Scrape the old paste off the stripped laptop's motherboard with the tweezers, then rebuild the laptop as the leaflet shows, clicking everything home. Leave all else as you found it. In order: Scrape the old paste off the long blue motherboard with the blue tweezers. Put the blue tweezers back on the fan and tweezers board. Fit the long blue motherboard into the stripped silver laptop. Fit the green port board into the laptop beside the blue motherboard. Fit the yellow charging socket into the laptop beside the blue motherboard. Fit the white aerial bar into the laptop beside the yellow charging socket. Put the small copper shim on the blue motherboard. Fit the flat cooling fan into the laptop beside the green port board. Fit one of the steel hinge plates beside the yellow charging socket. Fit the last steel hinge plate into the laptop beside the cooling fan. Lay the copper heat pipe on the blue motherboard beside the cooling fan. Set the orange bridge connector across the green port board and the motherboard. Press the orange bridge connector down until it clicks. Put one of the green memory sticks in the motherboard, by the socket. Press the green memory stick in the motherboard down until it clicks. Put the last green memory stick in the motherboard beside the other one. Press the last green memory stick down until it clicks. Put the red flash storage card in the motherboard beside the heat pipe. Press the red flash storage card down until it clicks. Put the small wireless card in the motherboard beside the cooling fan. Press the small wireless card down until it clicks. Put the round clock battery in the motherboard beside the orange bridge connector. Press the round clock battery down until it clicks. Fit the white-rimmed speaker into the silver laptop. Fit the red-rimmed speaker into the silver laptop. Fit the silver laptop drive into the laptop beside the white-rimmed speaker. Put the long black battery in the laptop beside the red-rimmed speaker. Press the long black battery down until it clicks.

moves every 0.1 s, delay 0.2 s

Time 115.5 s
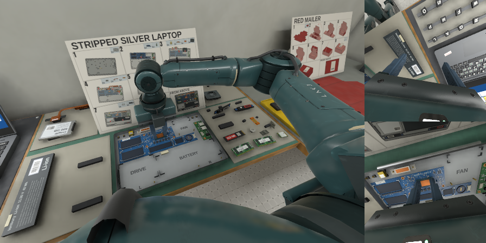C546 R480595333501600501594499535025e555540336 L383574284500600500405500530092e366530212 E480546

R537486524499480501500
R549493531499475500500e547496493
R553497533500472500500e548496489
R554499533500471500500e546498486
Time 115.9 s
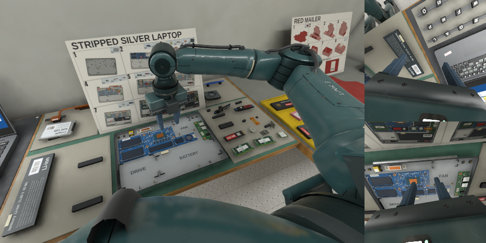C546 R491587340500600500585500553050e563537335 L383574284500600500405500530092e366530212 E480546

R554500534500471500500e542500484
R554501534500471500500e538501483
R554500534500470500500e532500483
R553500536501470500500e526499485
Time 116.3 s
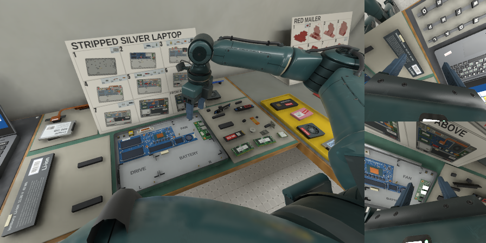C546 R514587354500600500556500583063e583536329 L383574284500600500405500530092e366530212 E480546

R549500538501469500500
R532500546501468499500
R513500552501468499500
R496500548501473499500
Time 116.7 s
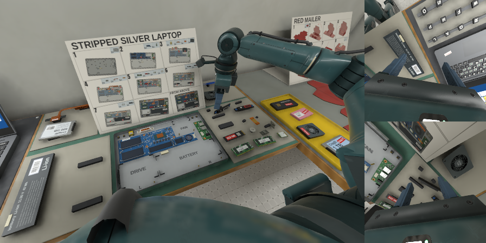C546 R537587373500600500509500600063e594536323 L383574284500600500405500530092e366530212 E480546

R489500539501480499500
R489501526501487500500
R492503515501493500500
R495502506501497500500
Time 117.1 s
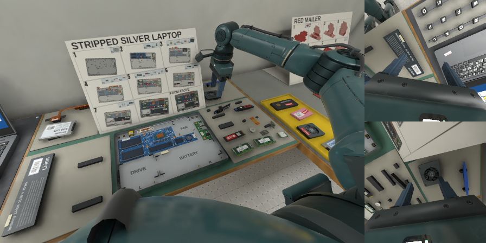C546 R536587388501600499480501598063e584536329 L383574284500600500405500530092e366530212 E480546

R497501502
hold
hold
hold
